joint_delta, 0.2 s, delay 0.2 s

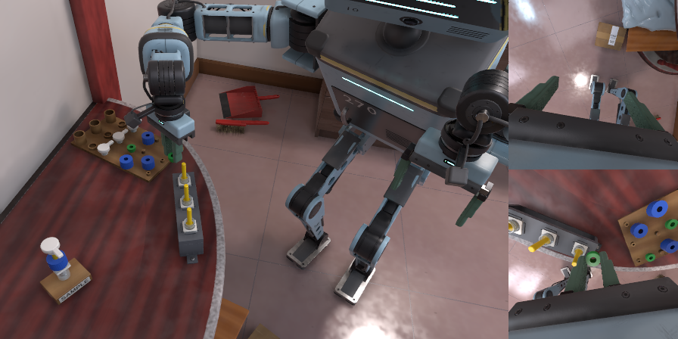R joints 115 63 -74 113 86 -95 51, 497 -327 139, 0 0 -100, -5 -100 0, 23. L joints 151 53 -83 131 116 -99 81, 380 206 297, 0 0 -100, 0 -100 0, 110. Torso joints 210. Base. Camera 961 229 805, -59 -40 -70, -63 77 9

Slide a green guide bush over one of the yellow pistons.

R572319518385520417565486 L500500500500500500500500 B500500500
